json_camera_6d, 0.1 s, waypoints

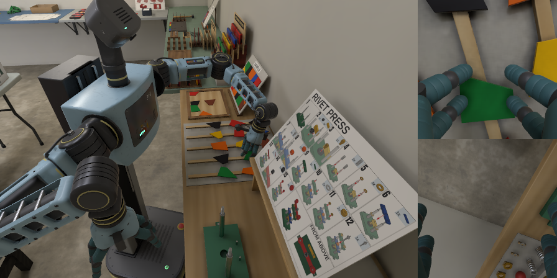R -181 242 524, 0 77 63, 87 -31 39, 112, tips 19 -66 131, 19 66 131, -19 66 131, -19 -66 131. L 168 57 1061, -23 73 64, 16 -62 77, 29, tips 18 24 130, 19 -22 130, -19 -29 132, -19 28 131. Base. Camera 747, 0 -78 -63
{"right": {"position": [-0.181, 0.242, 0.524], "rotation": [-0.496, -0.550, 0.672, 0.868, -0.312, 0.386], "gripper": 0.112, "thumb": [0.019, -0.066, 0.131], "index": [0.019, 0.066, 0.131], "middle": [-0.019, 0.066, 0.131], "ring": [-0.019, -0.066, 0.131]}, "left": {"position": [0.168, 0.057, 1.061], "rotation": [-0.960, -0.278, -0.031, 0.156, -0.624, 0.766], "gripper": 0.029, "thumb": [0.018, 0.024, 0.130], "index": [0.019, -0.022, 0.130], "middle": [-0.019, -0.029, 0.132], "ring": [-0.019, 0.028, 0.131]}, "base": [0.000, 0.000, 0.000]}

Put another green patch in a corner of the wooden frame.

{"right": {"position": [-0.181, 0.242, 0.524], "rotation": [-0.503, -0.544, 0.672, 0.864, -0.317, 0.390], "gripper": 0.112, "thumb": [0.019, -0.066, 0.131], "index": [0.019, 0.066, 0.131], "middle": [-0.019, 0.066, 0.131], "ring": [-0.019, -0.066, 0.131]}, "left": {"position": [0.158, 0.015, 1.082], "rotation": [-0.960, -0.278, -0.023, 0.162, -0.623, 0.765], "gripper": 0.029, "thumb": [0.018, 0.024, 0.130], "index": [0.019, -0.022, 0.130], "middle": [-0.019, -0.022, 0.130], "ring": [-0.019, 0.022, 0.130]}, "base": [0.000, 0.000, 0.000]}
